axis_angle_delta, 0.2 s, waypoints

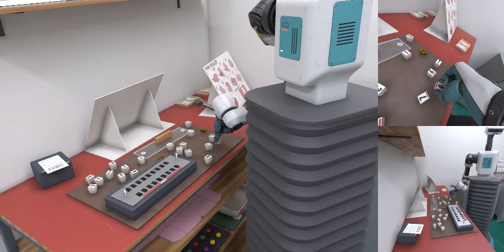R 109 -374 52, 18 -18 -97, -72 -70 0, 5, tips 15 32 124, 16 60 125, 6 44 68, -10 40 60, -21 40 54. Base. Camera 645 700 637, -33 -86 -40, -92 39 -7

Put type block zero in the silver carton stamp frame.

position: 4.5 2.2 5.2; rotation: 0.06 -0.02 1.00 29.1; gripper: 0.0; thumb: 0.1 1.3 -0.4; index: 0.2 -1.3 -0.5; middle: 0.0 0.0 -0.3; ring: 0.0 0.1 -0.2; little: 0.0 0.1 -0.2
base: 0.0 0.0 0.1
